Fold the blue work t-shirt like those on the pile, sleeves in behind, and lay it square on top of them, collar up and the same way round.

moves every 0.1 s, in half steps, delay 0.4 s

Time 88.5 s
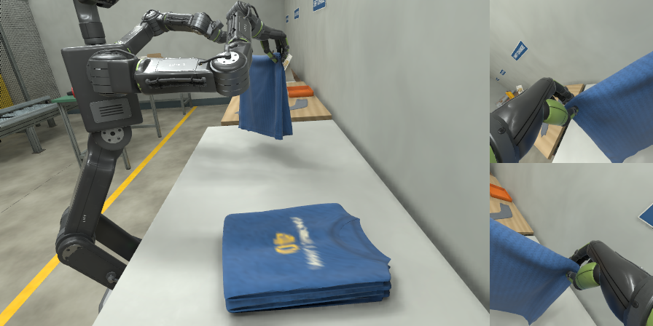C524 R527524526524594525581466547003t514542622i522561626m504560627r487552622l473553609e489522434 L496525575534593511422534448001t519456622i522439626m505442625r488447621l472445609e398482603

R493496502501508498500 L505496509501508498500m500509496
R493496502501506498500 L504496508500506497500
R494496501501506498500 L503496505500504497500
R496496499 L500496503501504498500l501501500
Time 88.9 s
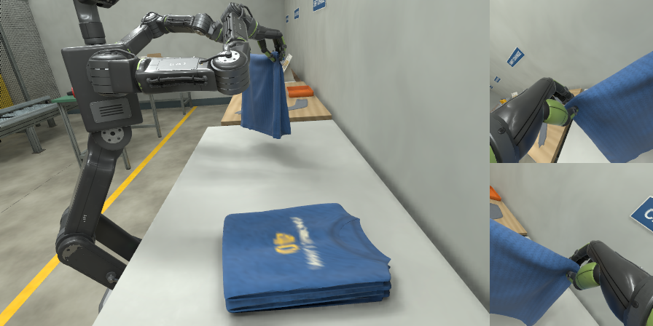C524 R526524527528593524584464541003t513542622i522561626m504560627r487552622l473553609e489521436 L499524578536593510419536454001t519456622i522439626m505442625r488447621l472445609e397484605

L500496500
hold
hold
hold
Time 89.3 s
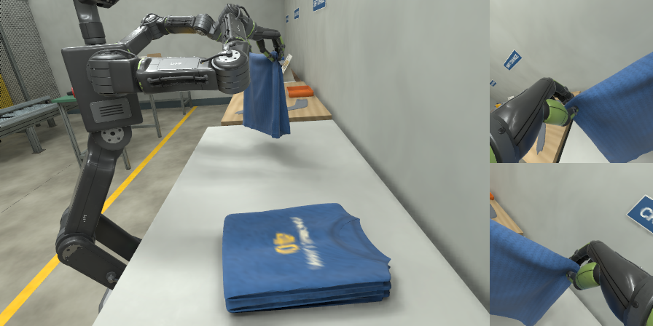C524 R525523527530592523585463537003t513542622i522561626m504560627r487552622l473553609e489521437 L500524579538592509418537457001t519456622i522439626m504442625r488447621l472445609e396485606

hold
hold
R497498497 L495498496
hold
L497496497
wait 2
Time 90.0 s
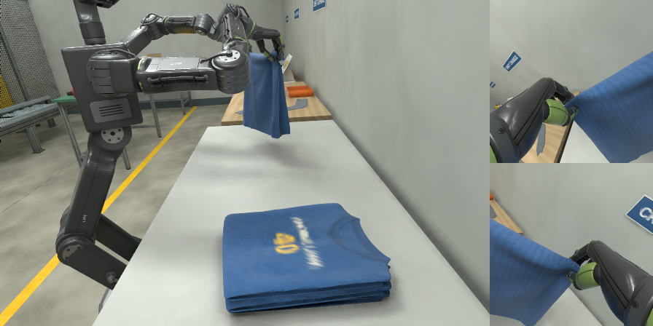C524 R525523527530592523585463537003t513542622i522561626m504560627r487552622l473553609e489521437 L500524579538592509418538457001t519456622i522439626m504442625r488447621l473446609e396485606

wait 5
B500499499
B498494497
B496486494
R499496492 B494478490
B492471486
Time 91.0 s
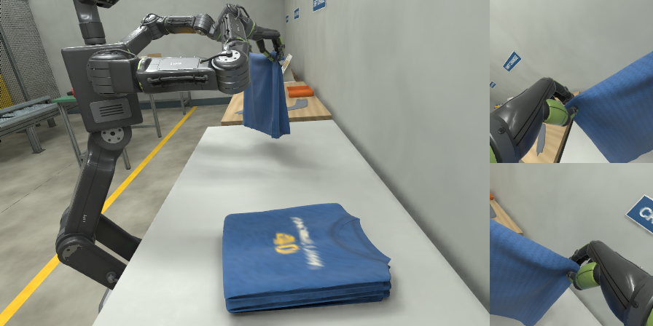C524 R525524527530592523585463537003t513542622i522561626m504560627r487552622l473553609e489521437 L500523579538592509418538457001t519456622i522439626m504442625r488447621l473446609e396485606

B489464483
L499496494 B487458480
B486453478
B485448475
